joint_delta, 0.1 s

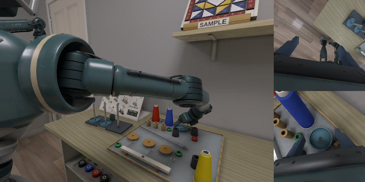R joints 67 64 -96 44 -29 49 -84, 551 -547 848, 57 37 -74, 55 -83 1, 84. L joints 136 41 -118 72 -60 104 -154, 494 308 1231, 0 0 -100, 0 -100 0, 110. Torso joints 411. Base. Camera -224 -430 1217, 96 20 -22, 20 -98 -1

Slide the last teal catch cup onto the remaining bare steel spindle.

R471479513467519501474500 B500500500
